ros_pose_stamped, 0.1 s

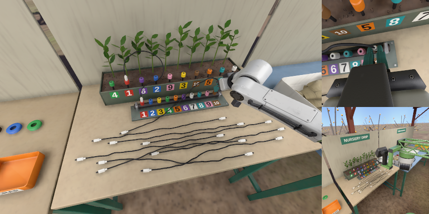R 947 -201 82, 59 -1 -81, -1 -100 0, 11. Base. Head -12 50. Camera 517 179 536, 63 -13 -77, -21 -98 0
pose: {position: {x: 0.9473, y: -0.2008, z: 0.0825}, orientation: {x: 0.951, y: -0.004, z: 0.311, w: 0.002}}
gripper: {position: 0.0111}
base: {forward: 0.0000, left: 0.0000, turn_left: 0.000}
head: {pan: -0.209, tilt: 0.872}

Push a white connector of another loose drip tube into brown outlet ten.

pose: {position: {x: 0.9476, y: -0.2009, z: 0.0674}, orientation: {x: 0.954, y: -0.005, z: 0.298, w: -0.001}}
gripper: {position: 0.0001}
base: {forward: 0.0001, left: 0.0000, turn_left: 0.000}
